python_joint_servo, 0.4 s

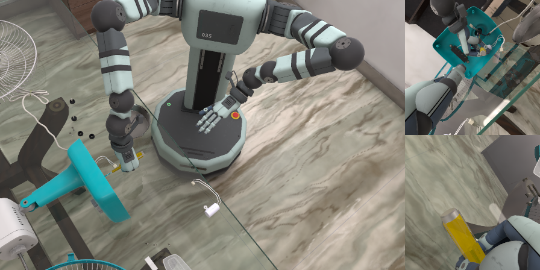R joints 120 20 26 82 26 -24 -67, 569 -227 56, -20 -33 -92, 69 62 -37, 0, tips 14 36 103, 15 42 104, 5 39 52, -9 36 47. L joints 121 33 44 144 15 49 -49, 386 35 101, 23 -18 -96, -74 60 -29, 24, tips 47 -87 62, 23 -122 80, 4 -126 89, -15 -121 82. Torso joints 637. Camera 1059 -27 1133, -51 3 -86, -13 99 11
right.servo_j([2.101, 0.351, 0.446, 1.435, 0.448, -0.413, -1.169])
right.gripper.move(0.000)
right.move_thumb(0.014, 0.036, 0.103)
right.move_index(0.015, 0.042, 0.104)
right.move_middle(0.005, 0.039, 0.052)
right.move_ring(-0.009, 0.036, 0.047)
left.servo_j([2.110, 0.575, 0.770, 2.517, 0.267, 0.851, -0.861])
left.gripper.move(0.024)
left.move_thumb(0.047, -0.087, 0.062)
left.move_index(0.023, -0.122, 0.080)
left.move_middle(0.004, -0.126, 0.089)
left.move_ring(-0.015, -0.121, 0.082)
torso.move(0.637)

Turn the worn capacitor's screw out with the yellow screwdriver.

right.servo_j([2.123, 0.612, 0.469, 1.639, 0.223, -0.137, -1.224])
right.move_thumb(0.017, 0.065, 0.085)
right.move_index(0.020, 0.017, 0.088)
right.move_middle(0.005, 0.038, 0.052)
left.servo_j([2.110, 0.573, 0.770, 2.515, 0.268, 0.850, -0.859])
left.gripper.move(0.025)
left.move_thumb(0.047, -0.087, 0.063)
left.move_middle(0.004, -0.129, 0.086)
